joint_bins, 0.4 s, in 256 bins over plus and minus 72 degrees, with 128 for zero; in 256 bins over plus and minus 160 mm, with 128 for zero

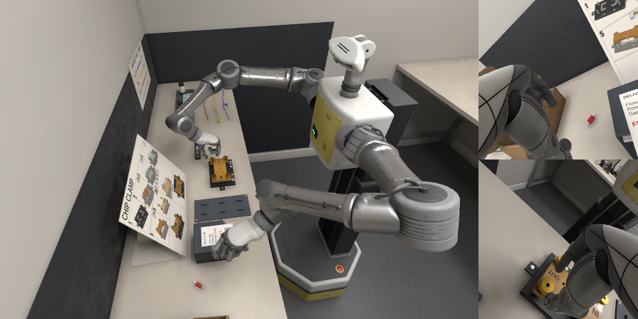R joints 92 36 -101 64 -52 101 30, 586 -121 77, 1 0 -100, -99 -17 -1, 21, tips 14 25 134, 16 77 135, 7 46 80, -11 44 71. L joints 113 95 -122 128 -144 58 -82, 565 419 143, 32 11 -94, -89 -32 -34, 34, tips 14 -16 125, 16 -86 127, 7 -47 80, -11 -43 71. Torso joints 728. Base. Camera 571 818 891, -9 -73 -67, -99 14 -2

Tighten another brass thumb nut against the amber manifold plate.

130 127 128 129 125 131 122 49 128 128 128 128 128 128 128 128 128 128 128 128 128 128 128 128 128 128 128 84 128 128 128 128 128 128 128 128 128 128 128 128 128 128 128 128
